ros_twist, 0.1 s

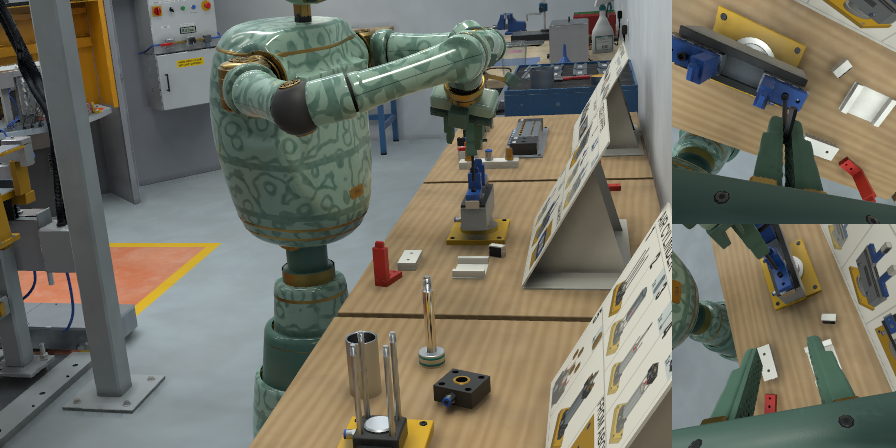R 494 -193 258, -26 56 -79, 97 15 -21, 42. L 442 -34 202, -3 -1 -100, 42 -91 -1, 5. Base. Camera 1146 -1762 610, -49 82 -28, 87 49 -9

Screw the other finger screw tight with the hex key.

right_twist: {linear: {x: 0.000, y: 0.000, z: 0.000}, angular: {x: 0.00, y: 0.00, z: 0.00}}
right_gripper: {position: 0.042}
left_twist: {linear: {x: -0.007, y: 0.035, z: 0.145}, angular: {x: 0.06, y: 0.00, z: 1.74}}
left_gripper: {position: 0.000}
cmd_vel: {linear: {x: 0.000, y: 0.000}, angular: {z: 0.00}}
